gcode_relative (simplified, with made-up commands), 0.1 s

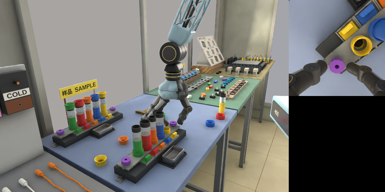R 522 -122 65, 0 -1 -100, 92 40 0, 35, tips 0 -30 176, 30 125 157, 0 28 178, -30 118 163. Base. Camera 428 648 426, 25 -92 -31, -97 -25 -4

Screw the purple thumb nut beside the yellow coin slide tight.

G91 G1 X0.0 Y0.0 Z0.0 A0.0 B0.0 C0.0 S35.9
M100 (ring) 0.0 1.3 -1.3
